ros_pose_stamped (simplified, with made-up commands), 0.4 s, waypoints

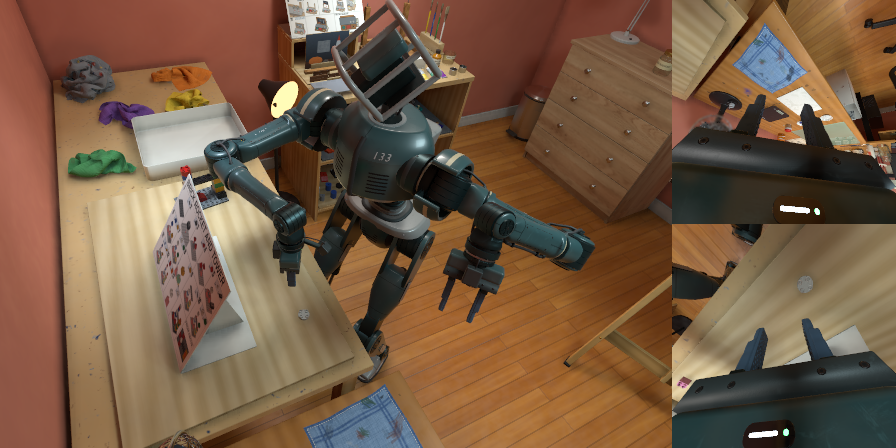R 392 15 141, -6 0 -100, 78 63 -5, 49. L 305 412 283, 45 12 -88, -25 97 0, 50. Base. Camera 899 509 1037, -57 -42 -71, -65 76 7
right_pose: {position: {x: 0.3921, y: 0.0148, z: 0.1405}, orientation: {x: -0.431, y: -0.902, z: 0.015, w: 0.025}}
right_gripper: {position: 0.0494}
left_pose: {position: {x: 0.3046, y: 0.4125, z: 0.2832}, orientation: {x: -0.121, y: 0.963, z: 0.030, w: 0.240}}
left_gripper: {position: 0.0500}
base: {forward: 0.0000, left: 0.0000, turn_left: 0.000}

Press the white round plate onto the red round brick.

right_pose: {position: {x: 0.4050, y: 0.0695, z: 0.0670}, orientation: {x: -0.363, y: -0.932, z: -0.001, w: 0.001}}
left_pose: {position: {x: 0.3046, y: 0.4125, z: 0.2831}, orientation: {x: -0.121, y: 0.963, z: 0.029, w: 0.240}}
base: {forward: 0.0000, left: 0.0002, turn_left: 0.000}
